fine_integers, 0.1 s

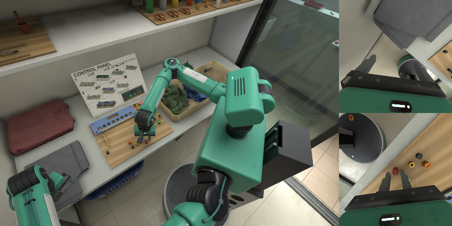R 447 21 902, 0 0 -100, 90 43 0, 29. L 584 444 1021, 1 0 -100, 0 -100 0, 110. Base. Camera 180 417 1752, 20 -59 -78, -91 -40 6
44729,2052,90173,-16705,-26593,2,2906,58368,44370,102069,31398,-2,121,11000,0,0,0

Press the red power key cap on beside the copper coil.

44773,2014,89394,-16707,-26593,7,2906,58373,44352,102075,31401,-1,123,11000,3,-1,0
